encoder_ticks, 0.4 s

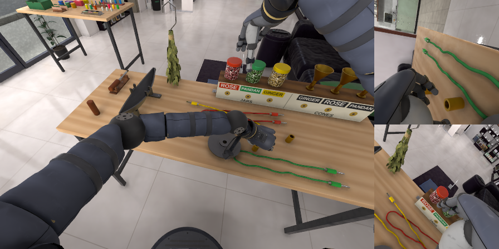R joints 90 37 -58 101 -117 102 -126, 571 -158 363, 0 0 -100, 100 0 0, 96, tips 15 -12 123, 21 106 124, 4 106 125, -13 107 122, -28 104 102. L joints 68 -8 -92 71 71 -35 -52, 476 -279 57, 50 -28 -82, 49 87 0, 31, tips 15 -15 124, 15 -78 125, 6 -44 74, -10 -40 66, -21 -39 60. Torso joints 749. Base. Camera 127 1 590, 64 1 -77, 1 -100 0
3074,2464,1387,3202,714,3212,609,96,15,-12,123,21,106,124,4,106,125,-13,107,122,-28,104,102,2825,1959,1001,2861,2853,1648,1462,31,15,-15,124,15,-78,125,6,-44,74,-10,-40,66,-21,-39,60,749,0,0,2048

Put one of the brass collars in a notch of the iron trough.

3074,2464,1387,3202,714,3212,609,96,15,-12,123,21,106,124,4,106,125,-13,107,122,-28,104,102,2804,1955,991,2839,2850,1666,1442,22,15,-21,124,15,-70,125,6,-44,74,-10,-40,66,-21,-39,60,749,0,0,2048
